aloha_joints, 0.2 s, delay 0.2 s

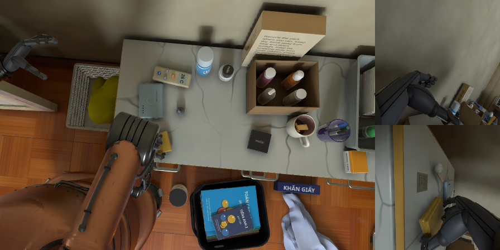R joints 16 95 -18 110 5 -81 -50, 353 -266 9, 20 -55 -81, 94 34 1, 45, tips 13 0 99, 13 79 100, 5 36 62, -8 34 55. L joints 32 78 18 84 80 60 -89, 534 33 291, -15 -99 -6, -97 16 -18, 81, tips 13 10 103, 18 -89 104, 3 -89 105, -11 -90 102. Torso joints 6. Camera 296 -359 1079, 12 1 -99, 9 -100 0
[0.552, 1.361, 0.311, 1.466, 1.390, 1.039, -1.545, 1.00, 0.013, 0.010, 0.103, 0.018, -0.089, 0.104, 0.003, -0.089, 0.105, -0.011, -0.090, 0.102, 0.281, 1.658, -0.307, 1.926, 0.081, -1.410, -0.868, 0.56, 0.013, 0.000, 0.099, 0.013, 0.079, 0.100, 0.005, 0.036, 0.062, -0.008, 0.034, 0.055, 0.006]

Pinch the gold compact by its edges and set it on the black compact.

[0.553, 1.361, 0.311, 1.467, 1.390, 1.039, -1.546, 1.00, 0.013, 0.010, 0.103, 0.018, -0.089, 0.104, 0.003, -0.089, 0.105, -0.011, -0.090, 0.102, 0.278, 1.633, -0.313, 1.953, 0.073, -1.413, -0.863, 0.36, 0.014, 0.017, 0.101, 0.014, 0.061, 0.100, 0.005, 0.036, 0.057, -0.008, 0.034, 0.052, 0.006]
